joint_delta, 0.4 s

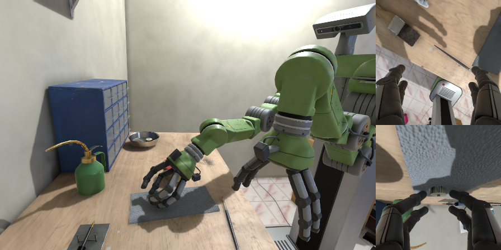R joints -37 68 -1 29 152 54 94, 767 269 31, 72 33 -61, -41 91 0, 44, tips 18 -30 146, 18 30 147, -18 29 147, -18 -29 146. L joints 28 25 93 5 75 -164 164, 524 434 127, 8 4 -100, 46 -89 0, 126, tips 18 74 147, 18 -74 147, -18 -74 147, -18 74 147. Torso joints 575. Camera 739 729 376, -12 -95 -29, -99 11 5

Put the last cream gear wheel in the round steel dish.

R500503497497500497501480t500511500i500489500m500489500r500511500
